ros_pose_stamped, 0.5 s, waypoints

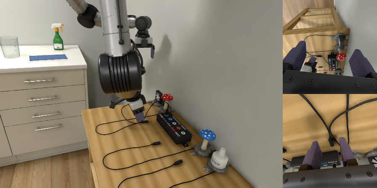R 224 -242 889, 27 -15 -95, 47 88 0, 41. L 445 -37 1091, 1 -8 -100, 79 -61 6, 94. Base. Camera -323 -729 1375, 67 59 -45, 69 -72 8
right_pose: {position: {x: 0.2238, y: -0.2417, z: 0.8893}, orientation: {x: 0.240, y: 0.958, z: -0.040, w: 0.152}}
right_gripper: {position: 0.0406}
left_pose: {position: {x: 0.4451, y: -0.0371, z: 1.0911}, orientation: {x: 0.897, y: 0.440, z: -0.014, w: 0.040}}
left_gripper: {position: 0.0940}
base: {forward: 0.0000, left: 0.0000, turn_left: 0.000}

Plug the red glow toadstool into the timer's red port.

right_pose: {position: {x: 0.2558, y: -0.2603, z: 0.8811}, orientation: {x: 0.247, y: 0.965, z: -0.022, w: 0.090}}
right_gripper: {position: 0.0206}
left_pose: {position: {x: 0.4450, y: -0.0369, z: 1.0909}, orientation: {x: 0.897, y: 0.440, z: -0.014, w: 0.040}}
base: {forward: 0.0000, left: -0.0001, turn_left: 0.000}
